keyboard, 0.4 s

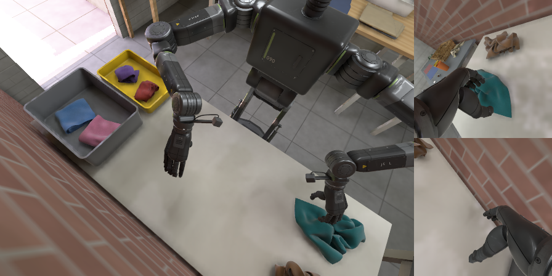R -36 689 236, 0 100 0, -24 0 -97, 96, tips 15 -12 123, 21 105 124, 4 106 125, -12 107 121, -28 104 102. L 480 775 82, 1 100 -5, -22 5 97, 62, tips 15 -9 124, 21 -85 125, 4 -85 125, -13 -86 121, -27 -88 109. Base. Camera 892, 6 90 42, 100 -7 0

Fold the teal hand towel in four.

L> d1 f19 q5 z3 thumb 0 2 0 index 0 -1 0 middle 0 -1 0 ring 0 -1 0 little 0 -1 0
